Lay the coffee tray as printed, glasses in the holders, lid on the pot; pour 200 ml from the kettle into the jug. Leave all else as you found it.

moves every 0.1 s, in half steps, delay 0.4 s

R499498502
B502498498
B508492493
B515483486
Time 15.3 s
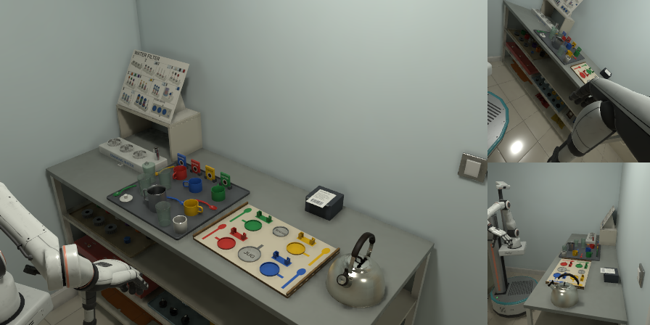C529 R411726468500600499535501594136t521485675i530648677m506649678r482650673l460647646e324644498

B523475480
B529467474
B534461469
B537457465
B541453461
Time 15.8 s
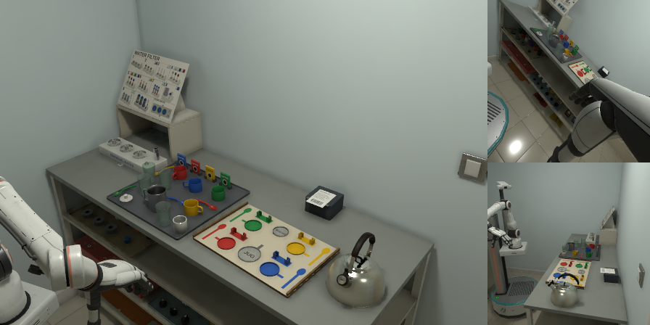C529 R417726467500600500539500592136t521484675i530648677m506649678r482650673l460647646e332644500

B542451460
B543450459
B542452460
R499500502 B540455463
B536459467
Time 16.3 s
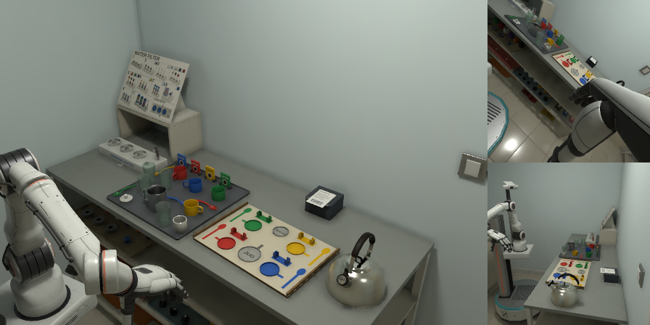C529 R445726461500600500552501585136t521484675i530648677m506649678r482650673l460647646e362644506

B531464470
B525471476
B520478482
B513487488
B505495495
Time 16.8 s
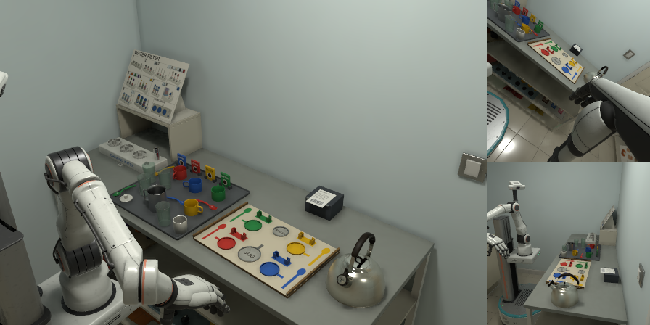C529 R466727453499600500562501578136t521484675i530648677m506649678r482650673l460647646e392644507

hold
hold
hold
hold
hold
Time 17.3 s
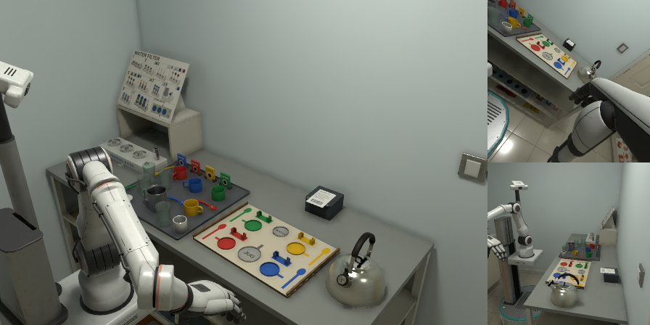C529 R472726450499600500565501576136t521484675i530648677m506649678r482650673l460647646e400644507

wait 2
Ri501500500r500489502l500498501
Ri502500500m502500500r500447494l502472509
Ri503500500m503500500r502413457l508428497
Rr504427428l510414459
Rr502466438l507444433
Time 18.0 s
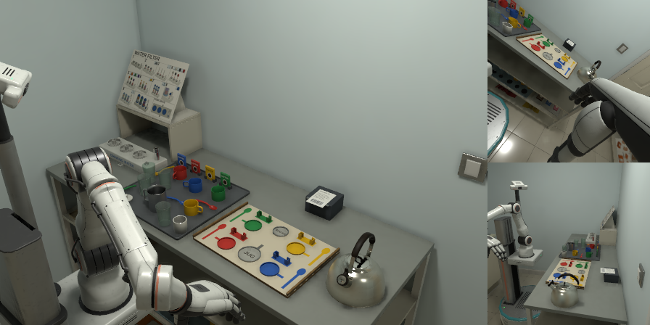C529 R472726449499600500565501576136t521485675i530648677m506649678r482647673l460646646e400644507

Rr501494470l502482449
Ri501500500l500501476
Rr501500497l500502494
R500498509t500505501i500492501m500494500r501501494l501501496
R501496523500496500500t500511501i500486501m500489500r500501494
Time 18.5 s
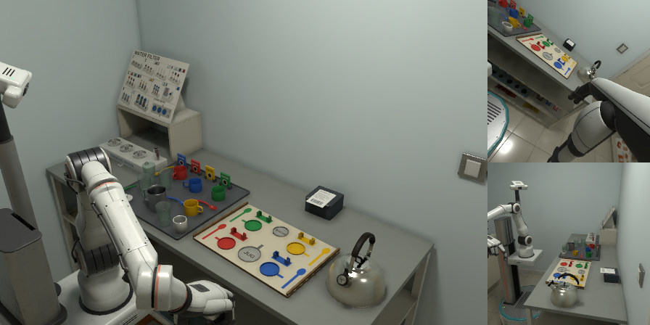C529 R472726449499600500565501576136t521484675i533648677m509649678r485556601l470554592e400644507

R502494548500492500500t500511501i500487500m500488500
R505492577500490500500t500512500i500489500m500488500
R506488600500486500500t500512500i500488500m500488500
R506486618500484500500t500513500i500488500m500488500
R507484625500482500500t500513500i500489500m501488500
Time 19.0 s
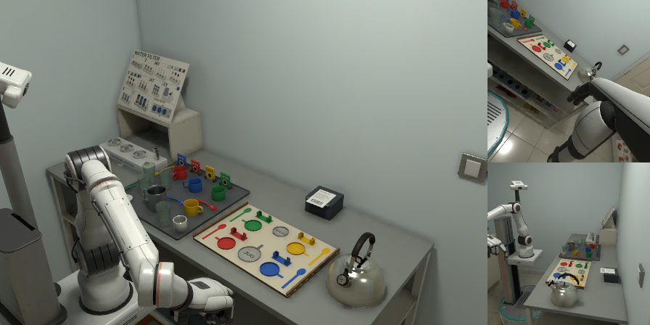C529 R472726456499600500562501578118t522496677i534633678m508637678r486557594l470555585e399643510

R508484628502482501500t500512500i500488500m501488500
R508484628503482499500t500511500i500488500m500488500
R506486627503482499500t500510500i500495500m500488500
R508484628504482500500t500509500i500495500m500495500
R508484628504482500500t500502500m500496500
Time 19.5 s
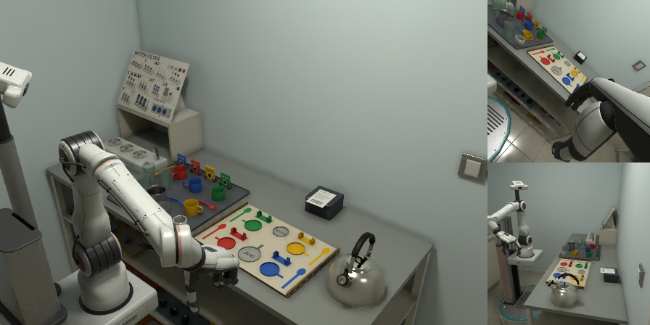C529 R475722485499600498550502586083t522514677i533616678m509619678r486557594l470555585e390640525

R509486626503482499500t500502500m500498500
R508486628503482499500t500502500m500497500
R508484628505480498500t500509499i500495499m500495499r500501497l500501497
R509484626505480498500t500501500i500499500m500499500r500501500l500501500
R509484626505482498500i500501500m500501500l500500501
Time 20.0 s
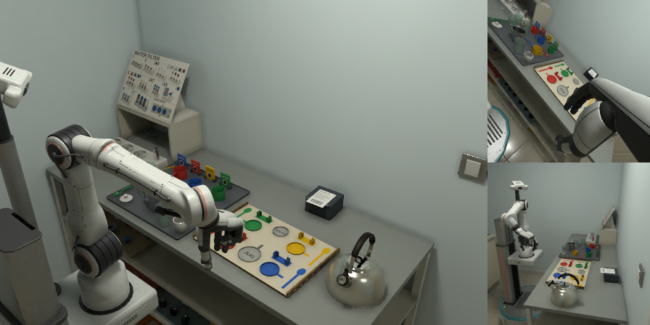C529 R477719520499600498535503594063t522524677i533607678m509608678r486557594l470555585e379641532

R509484626503482499500
R509486626503482499500
R509486626505482498500
R508484628505482498500
R509484626505482498500
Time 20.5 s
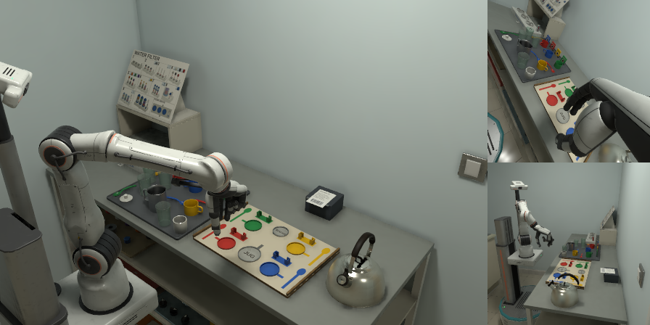C529 R480715554499600497517503598059t521526677i533606678m509607678r486557594l470556585e378641529

R510486627505482498500
R510486627505482498500
R509484626503482499500
R509484626504482500500
R509486626505482498500
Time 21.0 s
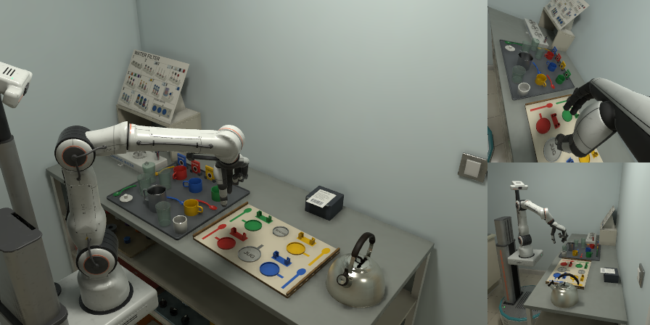C529 R483711589499600498500502600060t521526677i533607678m509607678r486557594l470556585e389640530

R509486626505482498500
R509486626505482498500
R510488623503484499500
R509492617503484499500
R508496606504486500500
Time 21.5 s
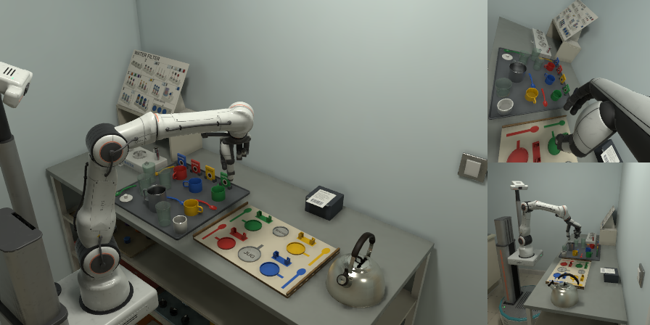C529 R486707623499600498482502598060t521526677i533607678m509607678r486557594l470556585e407644541

R506500580505488498500
R505506550505492498500
R502506526
R503502508503500499500
hold
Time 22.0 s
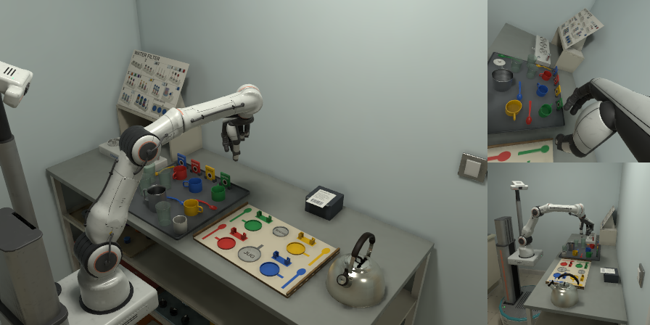C529 R488706653500600498469502595060t521526677i533607678m509607678r486557594l470556585e424654559

R501498498
hold
hold
hold
R498496495
hold
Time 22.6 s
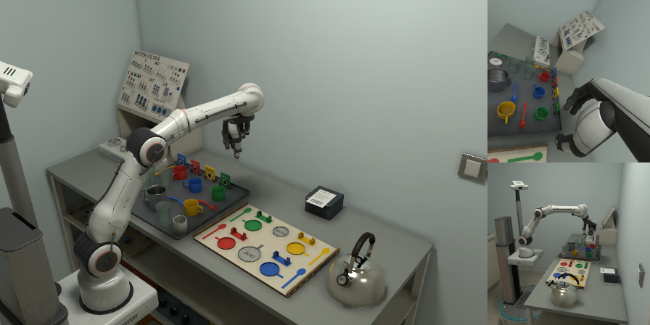C529 R488707656500600500467500594060t521526677i533607678m509607678r486557594l470556585e425656561

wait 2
B500501500
B501508500
B504521499
B507536498
B510548498
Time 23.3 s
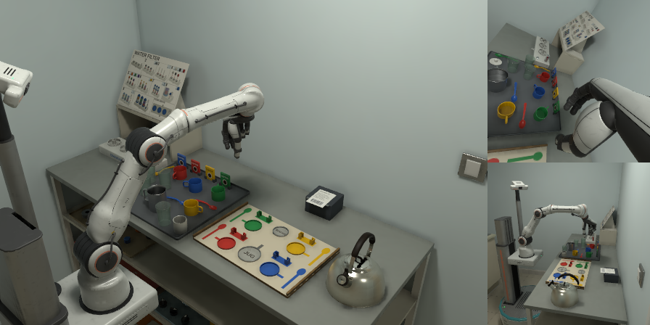C529 R488707656500600500467500594060t521526677i533607678m509607678r486557594l470556585e425656561

B511555498
B511556498
B511554497
B510549498
B508539498
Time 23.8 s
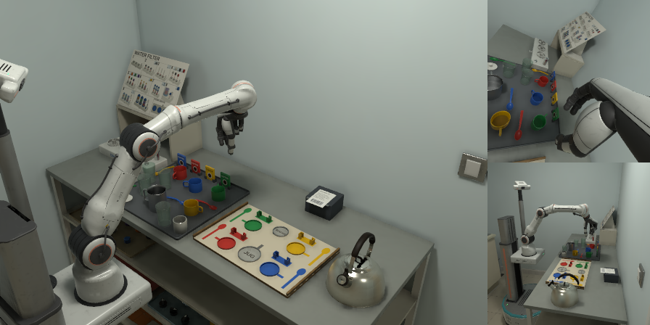C529 R478707669500600500468500595060t521526677i533607678m509607678r486557594l470556585e412656577

B505526499
B502511500
hold
hold
hold
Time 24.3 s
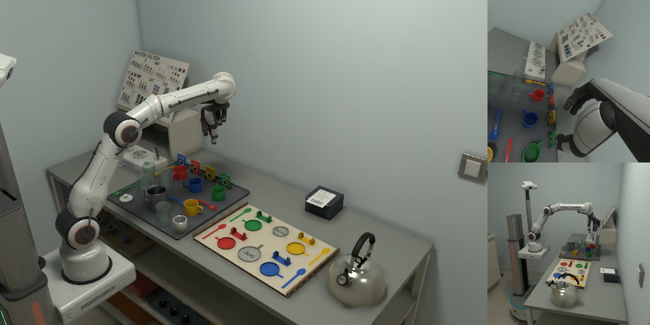C529 R462707690500600499468501595060t521526677i533607678m509607678r486557594l470556585e397656596

hold
hold
hold
hold
R489506492t500495500i500505500m500505500
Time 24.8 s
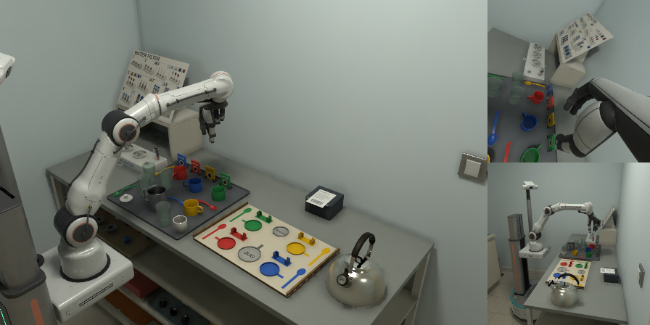C529 R462707690500600500468500595060t521526677i533607678m509607678r486557594l470556585e397656596

R475514483500502500500t500489500i500511500m500511500
R458524472500504500500t500485500i500515500m500515500
R446530465500504500500t500488500i500512500m500512500
R437538460500506500500i500506500m500506500
R431542455500506500500
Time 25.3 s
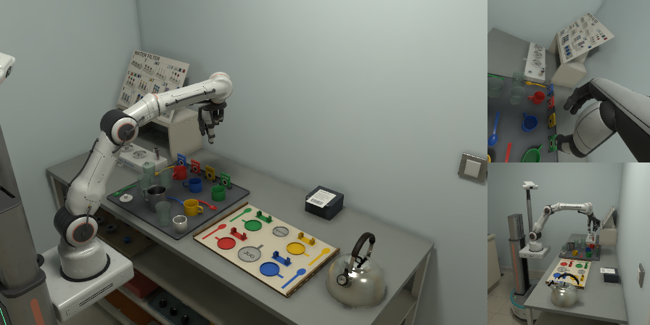C529 R459709689500600500469500595070t521521677i533612678m509612678r486557594l470556585e394654594

R427546453500506500500
R425548450500506500500
R423550449499506502500
R421550448499506502500
R416556445499506502500
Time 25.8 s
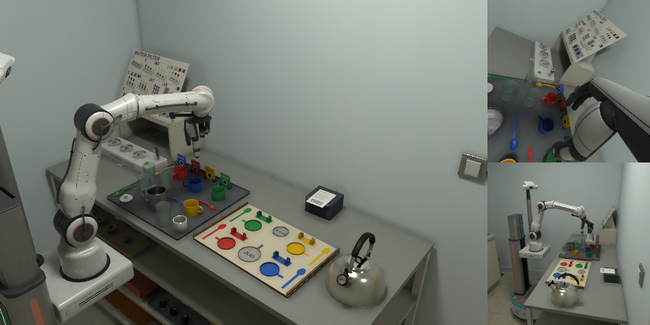C529 R442720678500600500474500597093t521509677i534623678m509623678r486557594l470556585e377644581

R414558444499506502500
R418560446499506502500
R427556453499506502500
R450542467
R472528481499502502500
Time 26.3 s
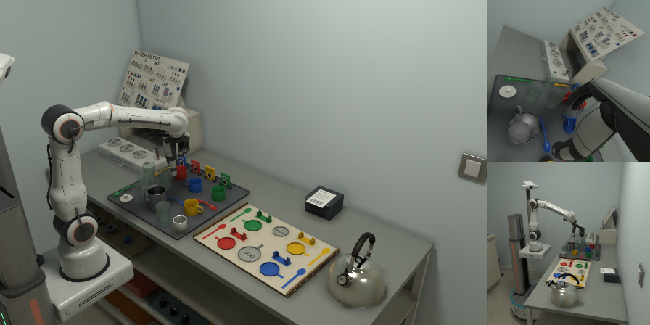C529 R420735665500600501481500598093t521509677i534623678m509623678r486557594l470556585e359640565

R490514493
hold
hold
hold
hold
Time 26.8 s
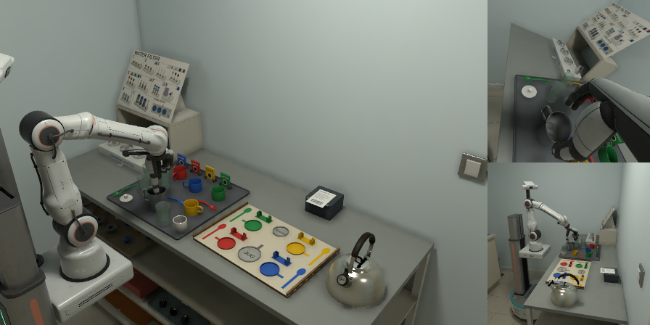C529 R408745657500600500484499599093t521509677i534623678m509623678r486557594l470556585e352641558

hold
hold
R503500499
hold
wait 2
R499514497
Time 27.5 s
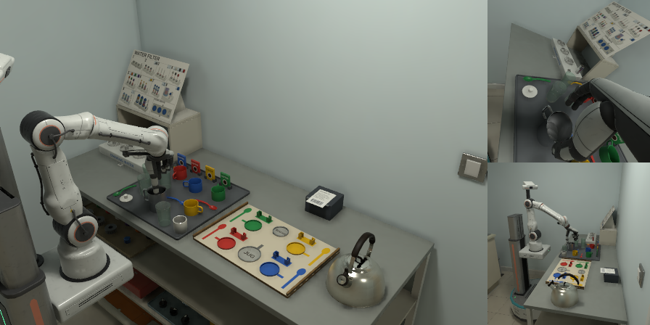C529 R408745657499600500484500599093t521509677i534623678m509623678r486557594l470556585e352641558

R498532495
R497542494
R498540495501500498500
R499534497
R499526497
R501512498
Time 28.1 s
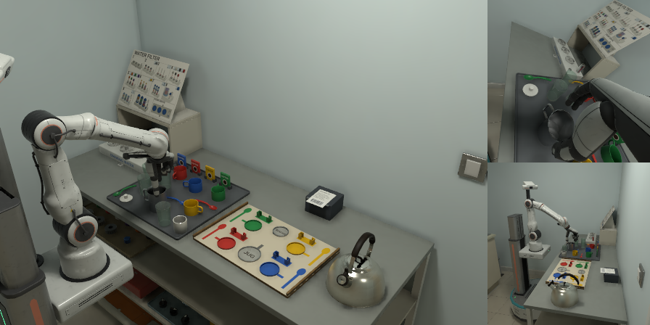C529 R408751657499600500484500599093t521509677i534623678m509623678r486557594l470556585e354640560

R501502498
hold
hold
Rt500506500i500495500m500495500
hold
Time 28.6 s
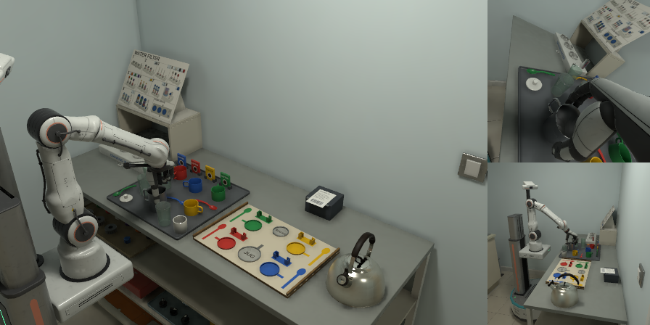C529 R408757656500600500484500599093t521509677i534623678m509623678r486557594l470556585e355640562

Rt500506500i500495500m500495500
Rt500505500i500495500m500495500
Ri500495500m500495500
Rt500504500i500495500m500495500
Rt500504500i500495500m500495500
Rt500499500i501500500m500495500
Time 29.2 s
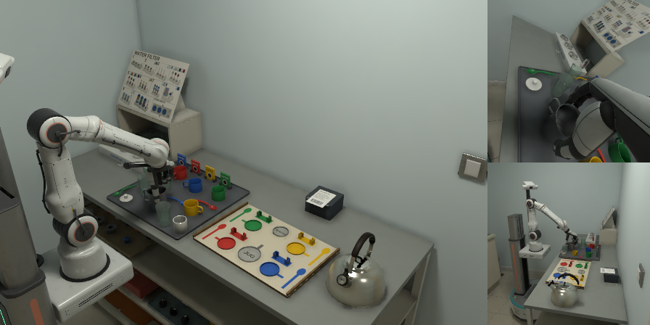C529 R408757656500600500484500599080t522516677i533617678m509617678r486557594l470556585e355640562

Rt500508499i500497499m500497499r500500498l501500499
Rt501518498i499492499m500493498r500500496l501500496
Rt501527496i499488499m500490497r500500496
Rr500500496l501501496
R500490500t502526496i499486498m499487497r500500496l501501496
R500478500r500500496
R501452498r500501496l500501497
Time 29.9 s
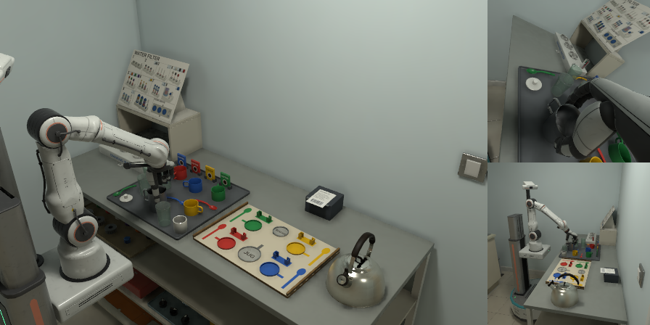C529 R408757656500600500484500599071t521520676i534613678m509612678r486557591l470556581e355640562

R502422496500502500500i499487499r500501496l500501497
R513404489500508500500
R528400476500516500500r500501496l500501497
R548416460497526501500
R570436444497538501500
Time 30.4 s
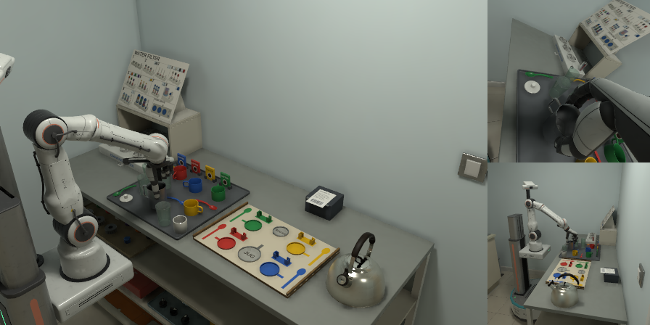C529 R408747656500600501485499599070t521520676i534612678m508611677r486558585l470558576e351641558

R585466432499548502500r499502498l500501499
R596490424497554501500
R600508421498556499500
R597516422498554499500
R599518419496556498500
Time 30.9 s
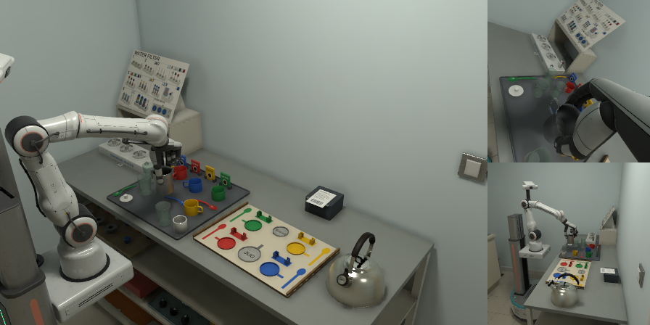C529 R423728644500600501513499599070t521520676i534612678m508611677r486559581l469559573e341643552

R601516419495556497500
R599516419497556496500
R598516420497556496500
R599518419496556498500
R598518420495556497500
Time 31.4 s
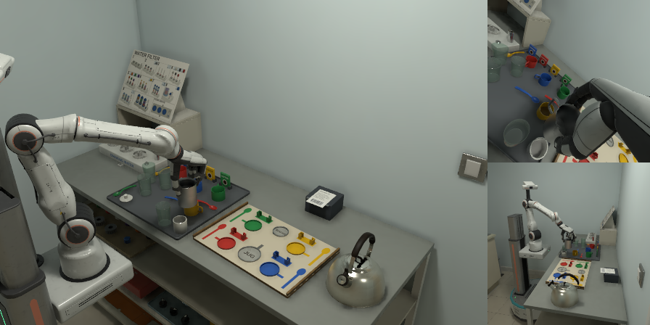C529 R449732622498600501561500579070t521520676i534612678m508611677r486560580l469560573e340642557

R598516420496556495500
R598516420496556495500
R598518420497554496500
R594522423497552496500
R583528431495548497500
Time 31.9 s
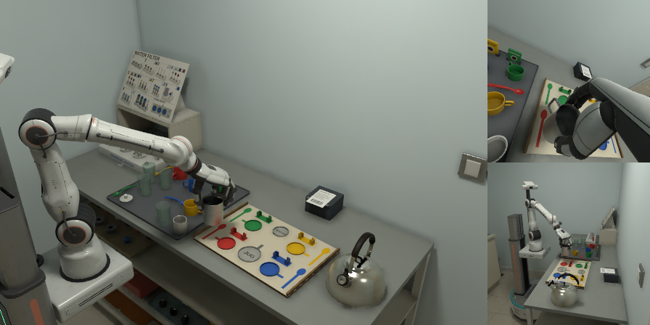C529 R475736601498600501593501538070t521520676i534612678m508611677r486560580l469560573e351640563

R570534444495540497500
R550536461496528495500
R526532475497516496500
R510520489
R502508496
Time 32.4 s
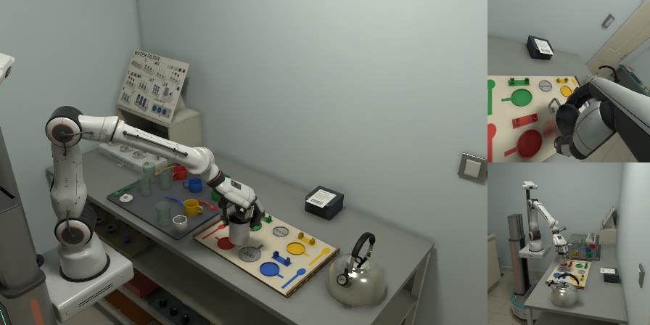C529 R498744582498600501600502493070t521520676i534612678m508611677r486560580l469560573e370641566

hold
hold
hold
hold
hold
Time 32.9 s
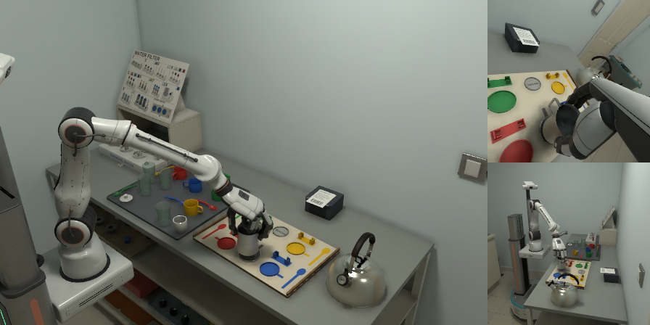C529 R502749579499600500599501486070t521520676i534612678m508611677r486560580l469560573e375642566

hold
R497498501
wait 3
R504504500
R511514501i498486498m501488498r500501499
R509522500
